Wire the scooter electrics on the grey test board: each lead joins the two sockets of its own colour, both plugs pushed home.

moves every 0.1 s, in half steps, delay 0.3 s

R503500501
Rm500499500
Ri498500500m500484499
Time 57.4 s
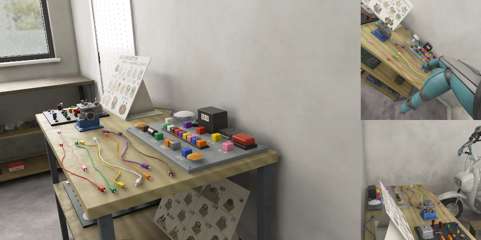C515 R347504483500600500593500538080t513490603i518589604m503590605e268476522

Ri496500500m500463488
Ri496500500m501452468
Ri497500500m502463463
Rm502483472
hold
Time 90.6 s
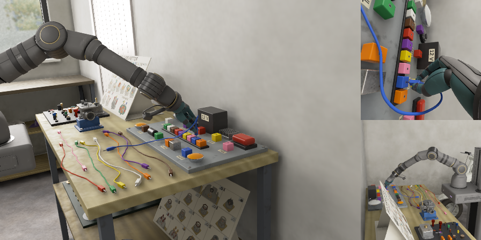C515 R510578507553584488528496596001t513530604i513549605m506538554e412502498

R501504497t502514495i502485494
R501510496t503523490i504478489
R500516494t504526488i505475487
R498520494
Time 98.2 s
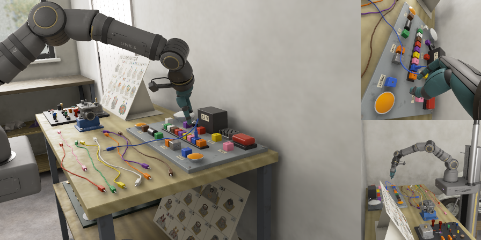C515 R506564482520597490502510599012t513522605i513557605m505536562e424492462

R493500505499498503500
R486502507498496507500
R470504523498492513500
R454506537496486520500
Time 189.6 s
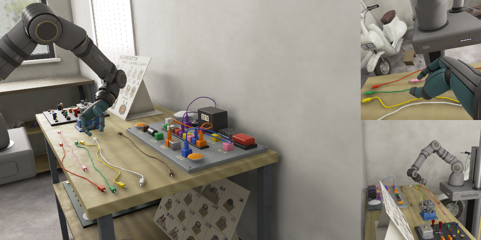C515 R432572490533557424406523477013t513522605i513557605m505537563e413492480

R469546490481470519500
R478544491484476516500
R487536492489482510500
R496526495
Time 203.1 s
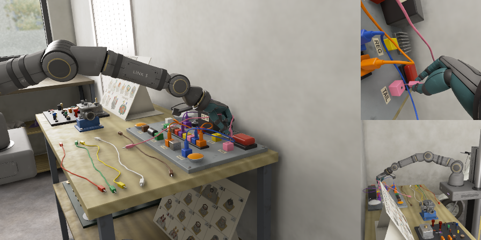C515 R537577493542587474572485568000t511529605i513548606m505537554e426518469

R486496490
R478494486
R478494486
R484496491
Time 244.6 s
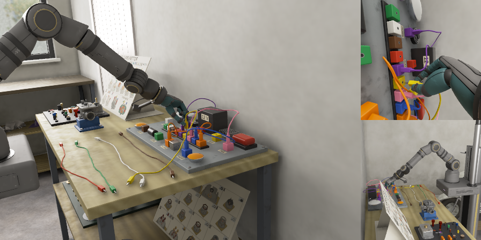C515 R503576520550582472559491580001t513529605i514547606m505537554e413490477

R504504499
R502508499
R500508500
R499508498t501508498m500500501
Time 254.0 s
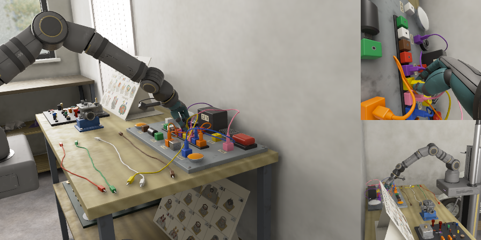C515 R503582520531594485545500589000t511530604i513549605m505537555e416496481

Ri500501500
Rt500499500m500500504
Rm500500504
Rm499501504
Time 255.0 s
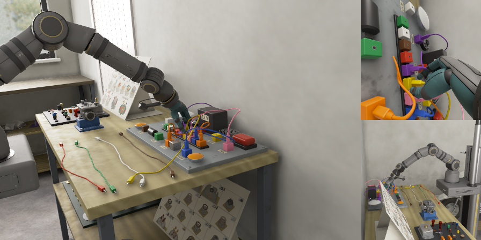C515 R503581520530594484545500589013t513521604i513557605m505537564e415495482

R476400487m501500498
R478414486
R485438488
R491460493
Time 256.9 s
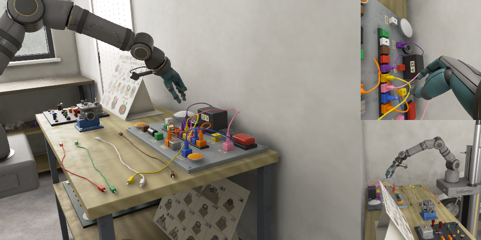C515 R502554515539590483543498590012t513522604i513557605m506537563e405483477

R557496432468504462500e513506495
R554498418460506463500e515506495
R549502403452510466500e515504495
R540504384442516474500e516508492
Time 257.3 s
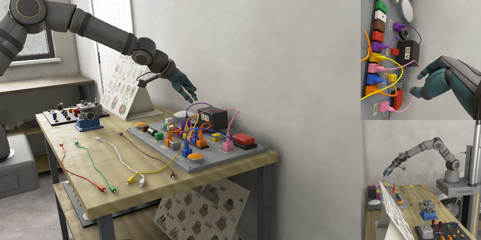C515 R512554506558577472542502591012t513522604i513557605m506537563e407485477

R526508368434520481500e518508490
R510510359427524491500e518508490
R492516348421526504500e518510490
R467522344416530521500
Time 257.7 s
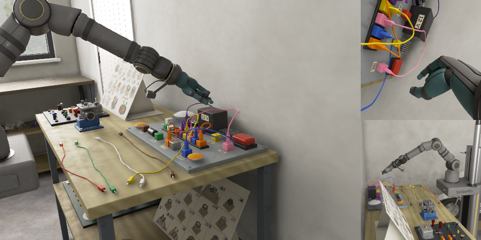C515 R522553486568550446551521584012t513522604i513557605m506537563e410486475

R447524349417532535500
R443522378422530548500
R448520418432524560500
R450522454444520570500
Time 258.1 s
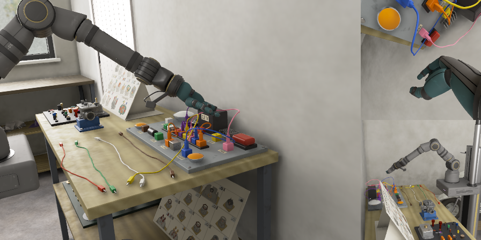C515 R519555457555517418560560553012t513522604i513557605m506537563e414488473

R444530473456516581500
R436538486468512590500e530534496
R432542498481508598500e528536496
R429544510495504601500e528536495
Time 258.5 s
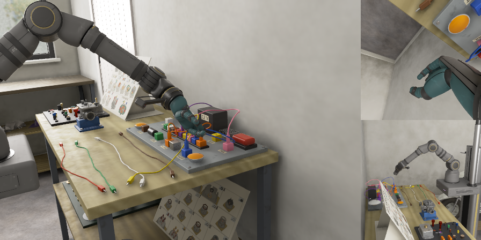C515 R508559441539497408534593512012t513522604i513557605m506537563e419493471

R429544521506500604500e528534490
R430542531518496602500e526532489
R432538536528492598500e523532488
R438532541536490591500e521530486
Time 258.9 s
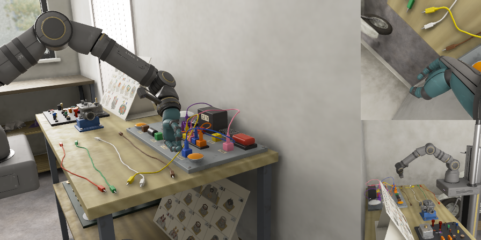C515 R495567441534510406472596500012t513522604i513557605m506537563e425499470

R443526543542488585500e519528487
R449518543545488575500e517524488
R458514542546488565500e513522489
R464508538542488555500e511520490
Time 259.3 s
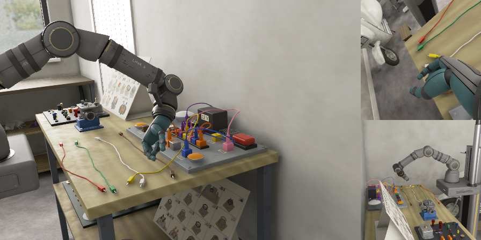C515 R481575448522544413421560511012t513522604i513557605m506537563e428504468

R469504534539490546500e510516492
R476502528531492536500
R484500520526494525500
R489500512517496517500
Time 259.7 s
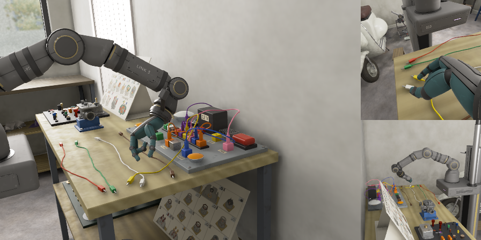C515 R473579456504572431403519514012t513522604i513557605m506537563e431508466

hold
hold
R500500500
hold
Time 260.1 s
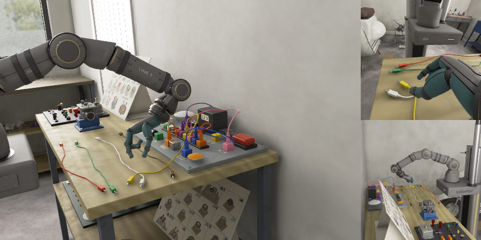C515 R469579460493582443401500512012t513522604i513557605m506537563e432509465

hold
R499504496498498501500
R497510491492498501500
R492522482484498501500
R489532474475498502500
R484546467467498503500
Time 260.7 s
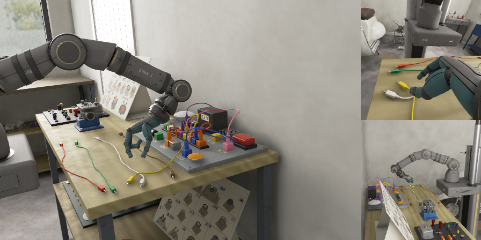C515 R469580460493581442401500512012t513522604i513557605m506537563e432510465

R484552467463496504500
R487548475470496504500
R493536486480498503500
R498522494
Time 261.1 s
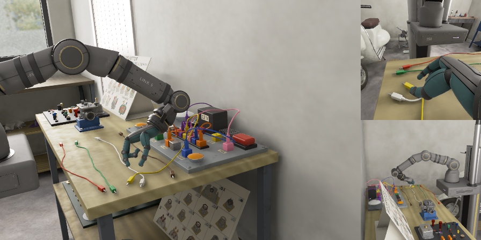C515 R467586455493570429401500510012t513522604i513557605m506537563e433516468

hold
R500504500
hold
Rt499504500i500496500
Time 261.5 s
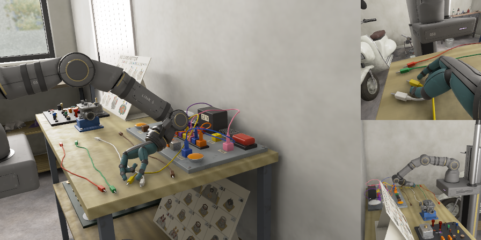C515 R465592452493560421400500509012t513522604i513557605m506537563e434522470

R502502499
Ri500496500
Rt499504500i500495500
Rt499504500i500495500
Rt499504500i500494500
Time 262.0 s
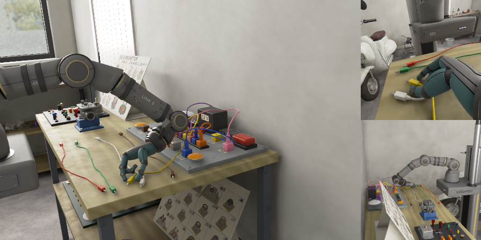C515 R465592452493560421400500509008t514525604i513555605m506537563e434522470

Rt499505500i500494500
Rt499505500i500493500
Rt499501499i500496499
Rt500506498i501492497m500499499
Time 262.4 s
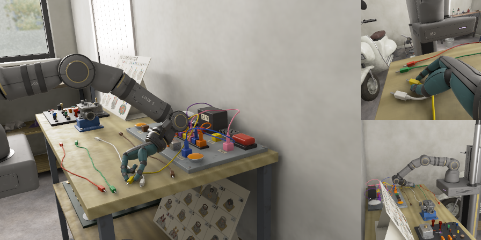C515 R465592452493560421400500509003t514528605i514551606m506537563e434522470

Rt500511495i502488494m500500497
Rt500515495i502487494
Rm500500497
Rt501516495i503484494m500500497
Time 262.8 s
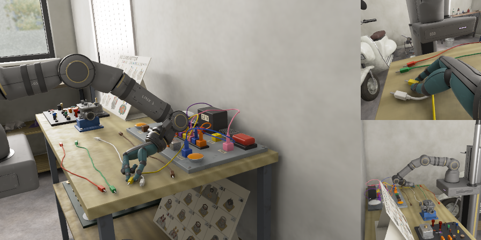C515 R465592452493560421400500509001t514529605i514547606m506537562e434522470

hold
hold
R499500498500500500500i500482493m500500497
hold
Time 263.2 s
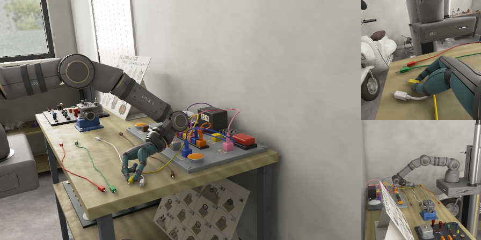C515 R465592452493560421400500509000t514531604i515548606m506537558e434522470

hold
R499494498t502515495m500500498
R500484500502500499500t503515495i494483492
R501464502505500496500
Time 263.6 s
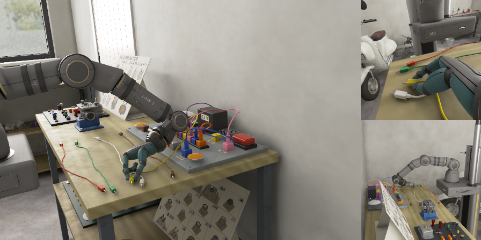C515 R465592452493560420400500509000t513531604i522546606m506537555e434522470

R503444503509504490500t503510497i494489496m500501499
R509422507516508480500t504506498i495493497
R512410511522512473500
R516406516525514468500t504507498m500500501
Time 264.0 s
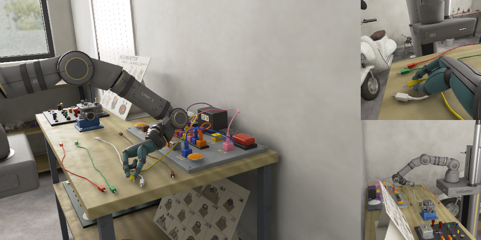C515 R466588452494562422400502509000t509532604i520546606m506537554e433516469

R522408520525514468500i500491497
R528412524525516468500
R531414529525518468500
R534418531525520468500
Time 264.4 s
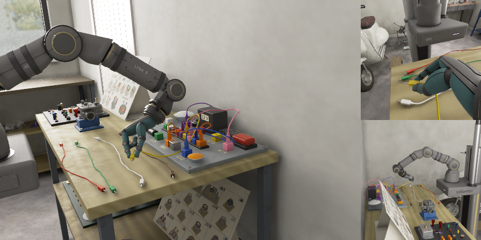C515 R468572455500573431403517518000t511530605i514548606m506538553e427499464

R538424536526520470500
R541430539526520470500t501509498
R545434544524522471500
R548440547524522471500
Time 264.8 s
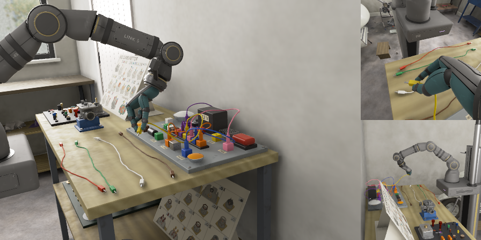C515 R474557461509582444411533533000t511530605i514548606m506538554e422490461

R552446547524524471500t501509497i502490496
R556452550524524472500t501511497i502488496
R556460552524526472500t501512496i502487495
R558468556524526472500t502514495i502486495m500500499
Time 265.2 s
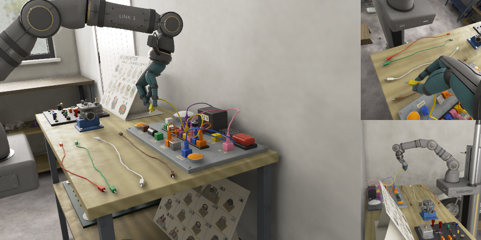C515 R483545470519588455425542551000t510530605i514548606m506538554e421489459

R560476557524526472500t503515495i502485494
R561484559524526472500t504516495i502484494
R561494559523528475500t505515495
R561502559523530475500
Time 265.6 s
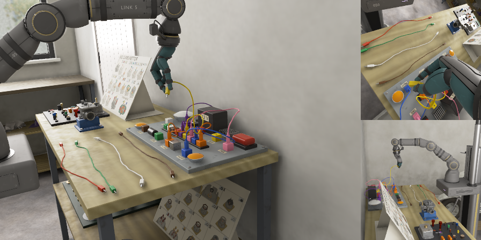C515 R494537481528590466443544569000t508531604i515547606m506538554e424493460

R563510559524530477500t506514495
R561520559526530476500
R558532556526530476500
R554540553524530477500
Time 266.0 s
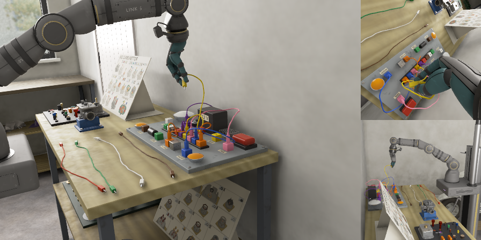C515 R506536492536589473464540584000t506532604i516546606m506538553e428499463

R551548548524530477500t508514495
R547558545524532479500
R541566539524532479500
R533574535524532479500
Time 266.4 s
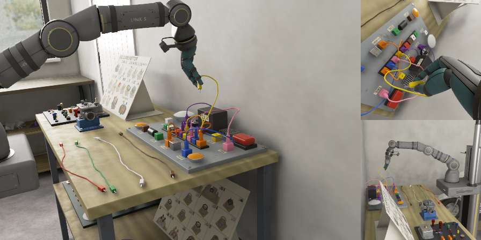C515 R516542503544587479487529595000t506532604i516546606m506538553e428501464

R527578529524532479500e493496511
R520584521523532481500
R515582512520528485500
R506576506513520489500
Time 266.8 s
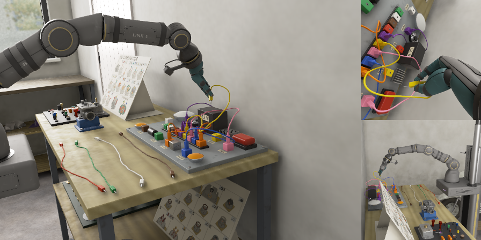C515 R524555511551584483511514599000t507531604i516546606m506538553e427500466

R503560503506510494500t507513496i500486495
R501542502t507509498i499491497m500500499
R500522500502500499500t507507498i500492497m499500500
Rt505508498m500500501
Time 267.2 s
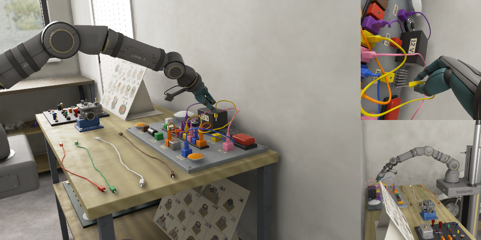C515 R527569513556581484527501596000t507531604i516547606m506538553e428503466

hold
Rt501509498
hold
hold
